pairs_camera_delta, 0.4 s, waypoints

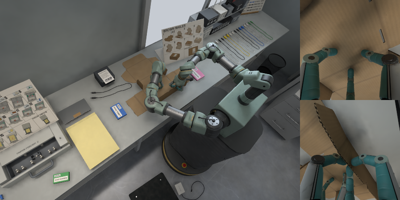R 199 -100 1378, -17 42 89, -39 80 -45, 10, tips 0 -15 129, 11 6 127, -10 5 127. L 34 -115 1413, -11 47 88, -79 49 -37, 66, tips 0 39 144, 39 -21 144, -35 -17 144. Base. Camera 1190, 12 -47 -87

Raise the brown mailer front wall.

R: position x=+8 y=+12 z=-2 rotation rx=-3.2 ry=+2.1 rz=-1.6 grip=-10 thumb thumb_x=+0 thumb_y=+8 thumb_z=-1 index index_x=-8 index_y=-3 index_z=-2 middle middle_x=+7 middle_y=-4 middle_z=-2 | L: position x=-2 y=+8 z=+13 rotation rx=-0.3 ry=-0.3 rz=+0.4 grip=+5 thumb thumb_x=+0 thumb_y=+3 thumb_z=+2 index index_x=+0 index_y=-1 index_z=+2 middle middle_x=-1 middle_y=-4 middle_z=+1 | base forward=+0 left=+0 turn_left=+0.0
